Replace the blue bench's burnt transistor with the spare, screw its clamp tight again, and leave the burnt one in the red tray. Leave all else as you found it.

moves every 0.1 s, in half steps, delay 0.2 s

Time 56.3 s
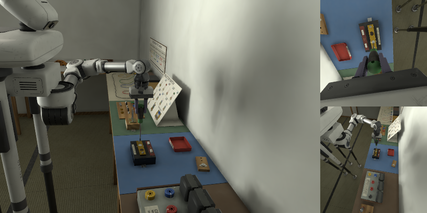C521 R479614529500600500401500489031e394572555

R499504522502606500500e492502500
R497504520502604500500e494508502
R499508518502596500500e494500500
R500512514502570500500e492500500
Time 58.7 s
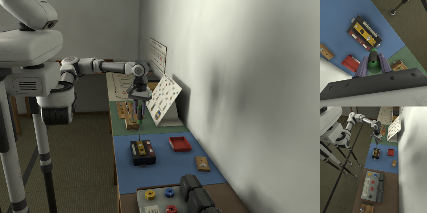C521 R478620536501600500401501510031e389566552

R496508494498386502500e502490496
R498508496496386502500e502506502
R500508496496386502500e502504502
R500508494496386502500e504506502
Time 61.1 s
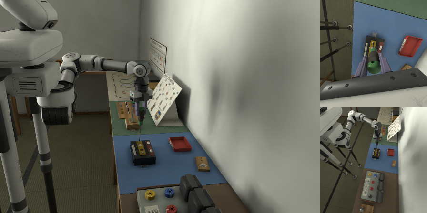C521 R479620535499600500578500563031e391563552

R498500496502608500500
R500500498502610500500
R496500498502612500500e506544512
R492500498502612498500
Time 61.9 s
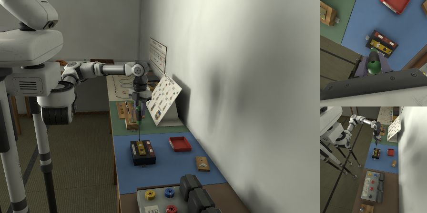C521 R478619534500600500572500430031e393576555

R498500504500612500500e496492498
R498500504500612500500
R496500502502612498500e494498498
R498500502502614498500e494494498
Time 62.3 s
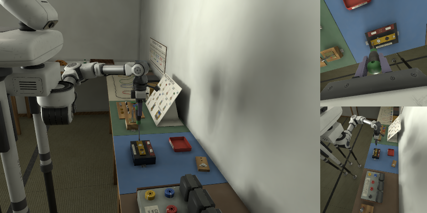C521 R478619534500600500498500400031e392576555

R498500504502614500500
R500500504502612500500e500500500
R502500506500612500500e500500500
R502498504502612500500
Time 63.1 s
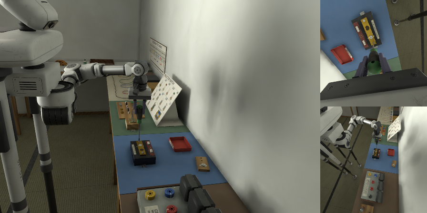C521 R478619536500600500401500510031e392575555

R504500498502614500500
R504500502500604500500
R504504502500566500500
R500510502500518500500
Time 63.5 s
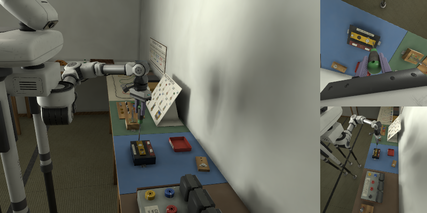C521 R478619536500600500440500580031e393578556

R498506500500460500500e492488498
R494504498500412500500
R496502498500392502500
R496502498498388502500
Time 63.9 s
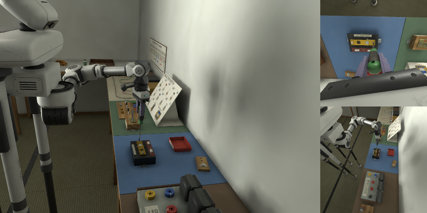C521 R479620536500600500439500579031e392576555

R496502500496386502500e490462490
R496502500496388502500
R496502498496388502500e496480494
R498502494498388502500
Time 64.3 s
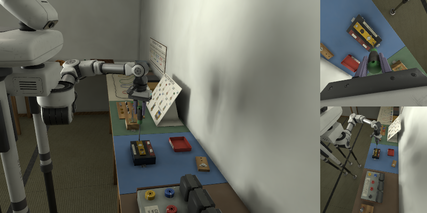C521 R478620536501600500400501508031e390569553

R498502494498388502500
R496502494496388500500
R498502494496388500500e498492496
R502502494496388502500e504498500
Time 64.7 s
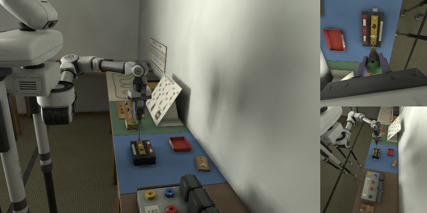C521 R477620535500600501426501433031e389562551

R504502494496388502500e504510506
R502502494496386500500
R504502496496386500500e498506504
R504502496496388500500e502510504
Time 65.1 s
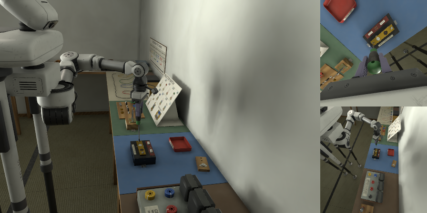C521 R477620534500600501499501400031e390561551

R506502496496388500500e502514506
R502502498496388498500e500508502
R504502500496388498500e500500500
R504502500496388498500e502506502
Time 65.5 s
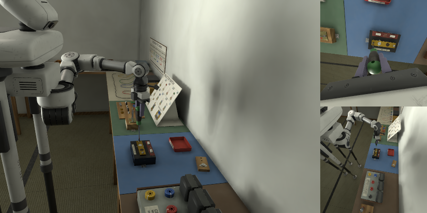C521 R478620534499600501573501432031e391562551

R506502502496388500500
R506502500498388500500e502492498
R506502502498386500500e504514506
R504504502498394500500e500514506
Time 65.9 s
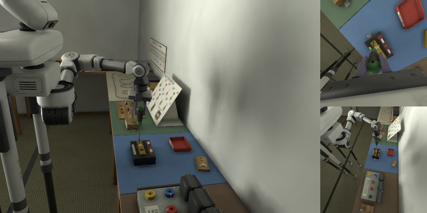C521 R479620534500600500600500508031e391561551

R500504502498434498500
R500504500500476498500
hold
hold
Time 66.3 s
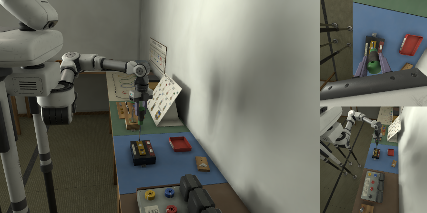C521 R479620535500600500578500563031e391562551

R502498500
R502494500500508500500
R502494498500546500500
R498496498500588498500
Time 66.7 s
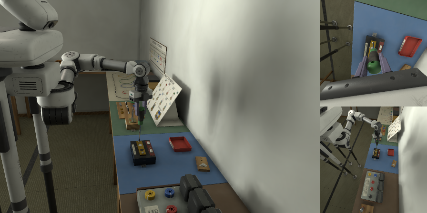C521 R479620535500600500578500563031e391561551

R496498500500608498500
R496498498502612500500e504546514
R498500498502612500500
R498500498502612500500
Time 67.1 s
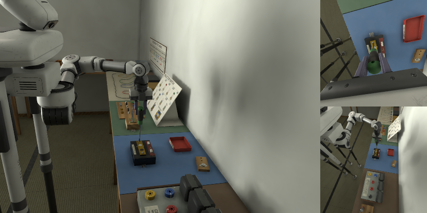C521 R479619534500600500600500506031e392569554

R496500500502612500500
R494500498502612498500e500514502
R498500502500612500500e494498500
R498500504500612500500
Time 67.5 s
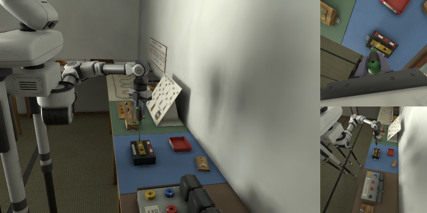C521 R478619534500600500572500430031e392576555

R498500502502614500500e496498500
R496500502502614498500e494496498
R498498502502612500500e496506502
R498500502502612500500e496500500
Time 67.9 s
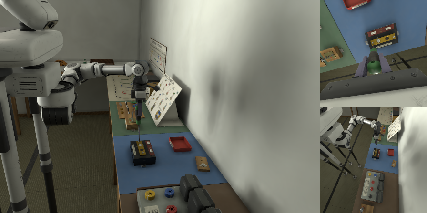C521 R478619534500600500497500400031e391575555

R500500506500612500500
R500500506500612500500e496498500
R502500502502612500500e500490498
R504500504502612500500
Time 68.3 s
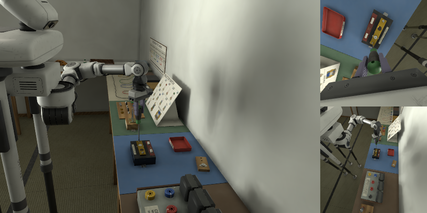C521 R477619535500600499425500434031e391576555

R504498502502614500500e500496500
R502500504500614498500e498494498
R500500502502612498500
R504500500502612500500e506498500
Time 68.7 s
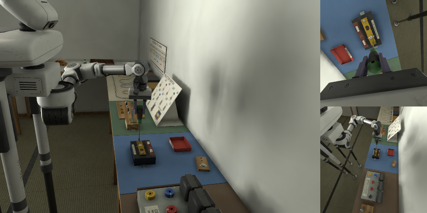C521 R478619536500600500401500511031e391575555

R504500500502612500500e506496500
R504500498502606500500
R504504500500568500500
R500508500500518500500
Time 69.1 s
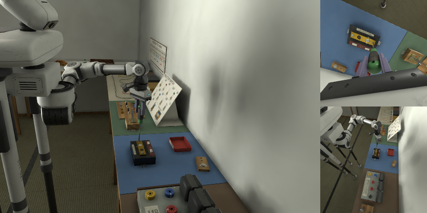C521 R478619536500600500440500580031e393577556

R498506500500458500500
R494504500500412500500
R496504502498392502500e488464492
R496504500498386502500
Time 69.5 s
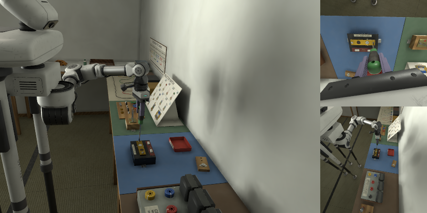C521 R478620536501600500439500579031e392576555

R494504498498386502500
R494502496498386502500
R496502494498386502500e498478494
R500502498496386504500
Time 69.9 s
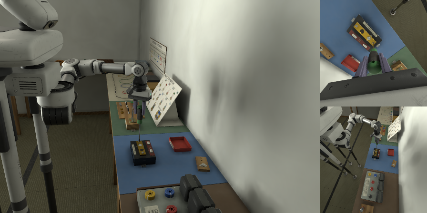C521 R477620536501600501400501498031e389568553

R498502496496388502500
R498502496496388502500
R500502496496388502500e500494498
R502502494496388502500e502504502
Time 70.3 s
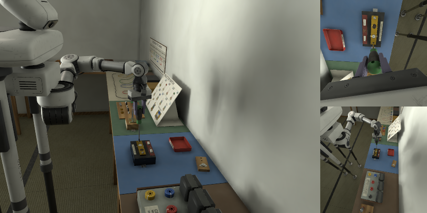C521 R477620535501600501426501432031e389562551

R498502494496388500500e504510502
R500504494496388500500
R502502496496388500500e504510504
R504502496496388500500
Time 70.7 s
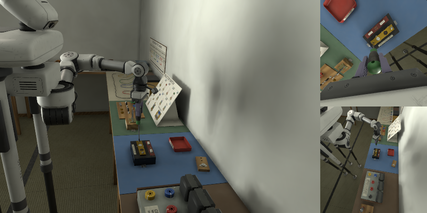C521 R477620535500600501500501400031e389561551

R504502496496386500500e506514506
R504502498496386500500
R506502500496388500500e506506502
R506504500496388500500e504506502
